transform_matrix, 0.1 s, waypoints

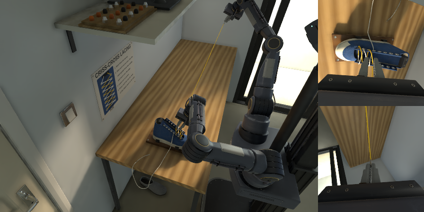R 332 -695 577, 33 -58 -75, 93 5 37, 2. L 483 -23 170, 36 -3 -93, 93 -7 36, 13. Base. Camera 363 818 1047, 21 -73 -65, -96 -28 0
right matrix: 0.175 0.929 0.326 0.332 0.816 0.049 -0.576 -0.695 -0.551 0.367 -0.750 0.577; gripper: 0.002
left matrix: 0.074 0.931 0.357 0.483 0.997 -0.067 -0.030 -0.023 -0.004 0.359 -0.934 0.170; gripper: 0.013
base: 0.000 0.000 0.000

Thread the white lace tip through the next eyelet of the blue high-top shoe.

right matrix: 0.178 0.930 0.323 0.331 0.815 0.045 -0.578 -0.697 -0.552 0.366 -0.749 0.579; gripper: 0.003
left matrix: 0.075 0.931 0.357 0.481 0.997 -0.068 -0.031 -0.022 -0.004 0.358 -0.934 0.172
base: 0.000 0.000 -0.001
